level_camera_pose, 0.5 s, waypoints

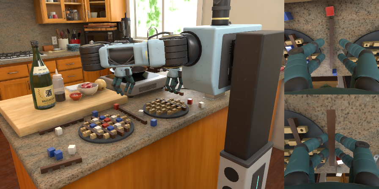R 177 400 1254, 0 100 0, 76 0 65, 8, tips 19 -12 130, 19 12 130, -19 12 130, -19 -12 130. L -101 349 1091, 0 100 0, 79 0 61, 28, tips 19 22 131, 19 -22 131, -19 -22 131, -19 22 131. Base. Camera 469, -1 32 95, 100 2 0
R544600563500600500576500565008t500500500i500500500m500500500r500500500 L475587523500600500579500561028t500500500i500500500m500500500r500500500 B500500500

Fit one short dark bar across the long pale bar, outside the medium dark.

R542603544500600500574500567000t500514494i500478488m500480491r500520491 Lt500499500
